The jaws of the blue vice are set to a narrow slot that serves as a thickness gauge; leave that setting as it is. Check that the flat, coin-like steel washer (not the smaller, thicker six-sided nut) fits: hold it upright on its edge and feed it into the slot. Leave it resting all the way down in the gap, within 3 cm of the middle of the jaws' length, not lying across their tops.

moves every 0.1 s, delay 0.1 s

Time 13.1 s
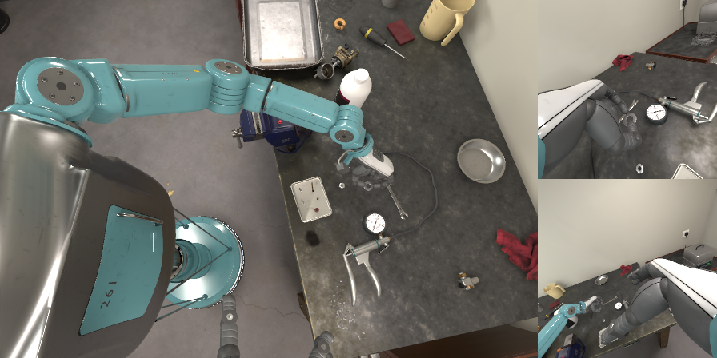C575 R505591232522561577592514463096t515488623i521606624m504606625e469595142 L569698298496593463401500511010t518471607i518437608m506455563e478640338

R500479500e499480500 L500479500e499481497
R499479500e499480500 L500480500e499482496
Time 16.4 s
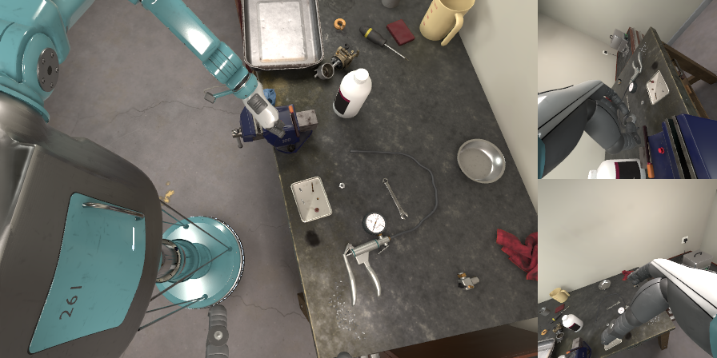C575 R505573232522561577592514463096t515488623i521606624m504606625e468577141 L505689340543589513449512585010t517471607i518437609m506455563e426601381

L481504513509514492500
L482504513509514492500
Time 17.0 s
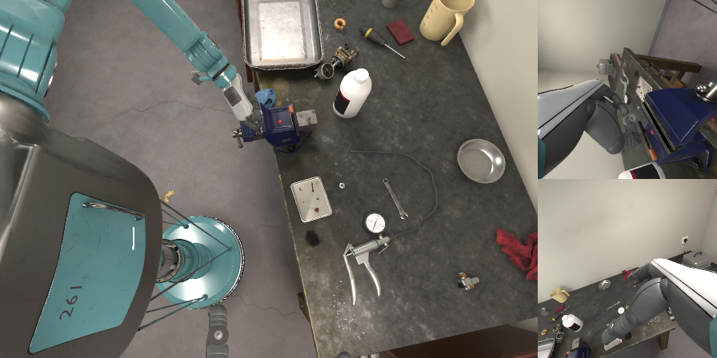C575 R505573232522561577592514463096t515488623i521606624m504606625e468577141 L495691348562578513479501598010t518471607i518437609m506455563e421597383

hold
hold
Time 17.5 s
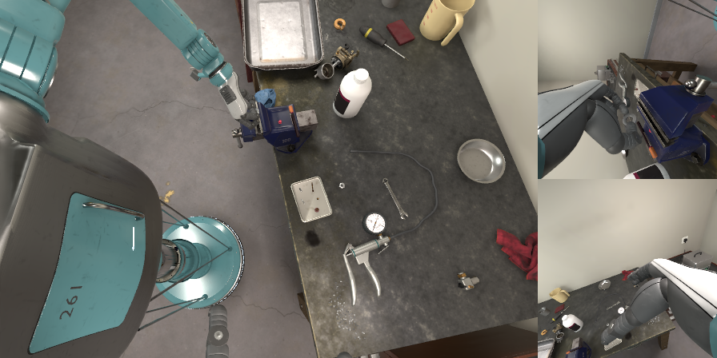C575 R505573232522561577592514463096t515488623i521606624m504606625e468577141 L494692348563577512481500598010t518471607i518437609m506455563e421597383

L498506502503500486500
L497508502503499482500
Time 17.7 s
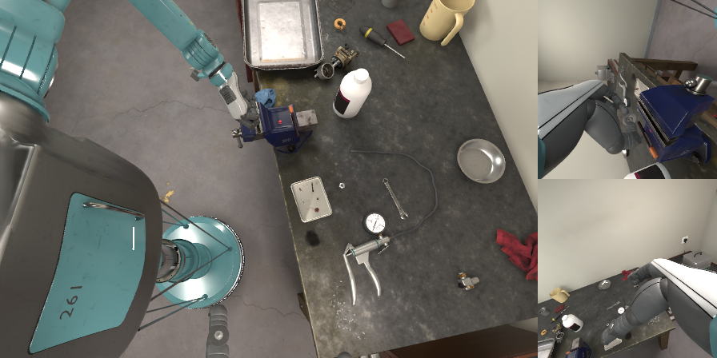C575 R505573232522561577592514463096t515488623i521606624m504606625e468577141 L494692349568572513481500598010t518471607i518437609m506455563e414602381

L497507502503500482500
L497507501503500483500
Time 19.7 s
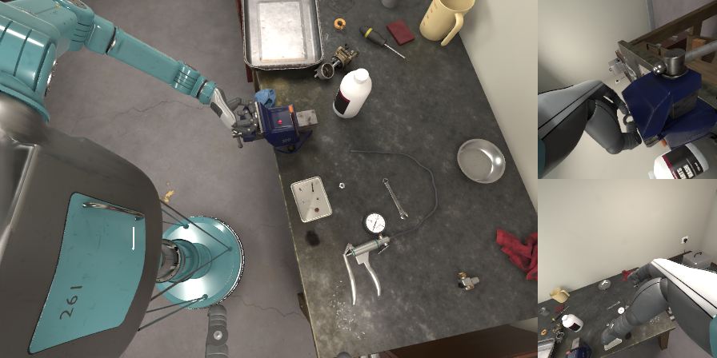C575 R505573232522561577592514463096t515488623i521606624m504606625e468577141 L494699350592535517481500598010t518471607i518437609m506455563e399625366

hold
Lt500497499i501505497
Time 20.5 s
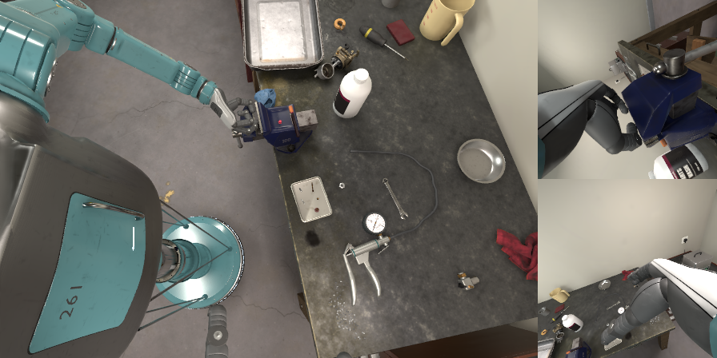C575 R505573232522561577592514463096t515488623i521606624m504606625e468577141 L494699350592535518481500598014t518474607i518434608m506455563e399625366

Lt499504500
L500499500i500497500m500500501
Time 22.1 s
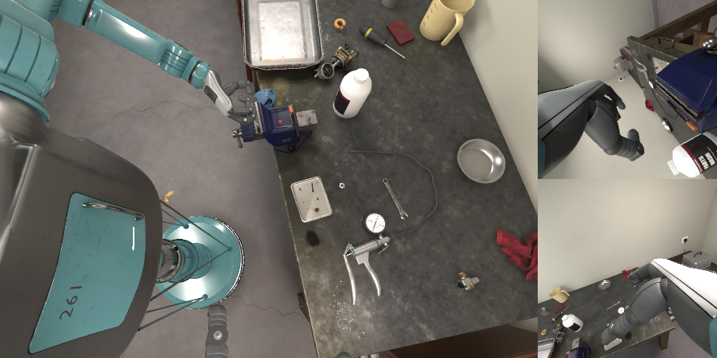C575 R505573232522561577592514463096t515488623i521606624m504606625e468577141 L494679349592535518481500598028t516483607i516423607m506456574e393612372

hold
hold
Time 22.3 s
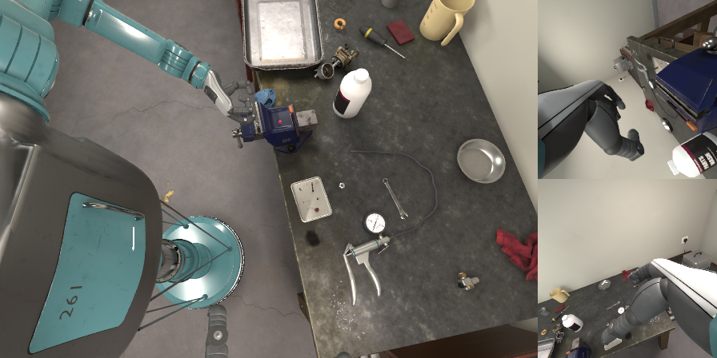C575 R505573232522561577592514463096t515488623i521606624m504606625e468577141 L494679350592535518481500598028t516483607i516423607m506456574e393612372

done
